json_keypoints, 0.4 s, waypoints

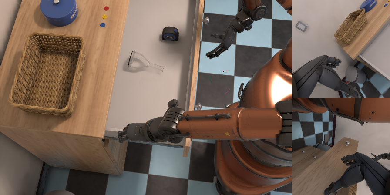R 326 -246 87, 78 0 -62, 1 100 1, 81, tips 12 -11 103, 17 89 104, 3 90 105, -11 90 103. L 542 231 316, 0 0 -100, -100 0 0, 81, tips 13 10 103, 18 -89 104, 3 -89 105, -11 -90 102. Camera 434 521 1361, 9 -37 -92, -99 -14 -4
{"right": {"points": [232.0, -245.5, 161.3, 325.9, -295.9, 86.6, 326.4, -195.3, 87.2], "thumb": [12.5, -10.8, 103.1], "index": [17.4, 89.3, 104.1], "middle": [3.1, 89.7, 105.2], "ring": [-11.0, 90.2, 102.5]}, "left": {"points": [542.6, 231.2, 436.4, 492.2, 231.1, 316.4, 592.8, 231.0, 316.3], "thumb": [12.6, 10.3, 103.3], "index": [17.7, -89.0, 104.3], "middle": [3.3, -89.5, 105.3], "ring": [-10.6, -90.1, 102.1]}}

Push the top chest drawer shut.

{"right": {"points": [256.1, -245.5, 162.3, 349.9, -295.9, 87.5, 350.5, -195.3, 88.1], "thumb": [12.1, -11.2, 103.3], "index": [17.3, 89.3, 104.4], "middle": [3.2, 90.3, 105.1], "ring": [-10.9, 89.4, 102.3]}, "left": {"points": [543.0, 231.4, 436.7, 492.6, 231.3, 316.7, 593.2, 231.2, 316.7]}}
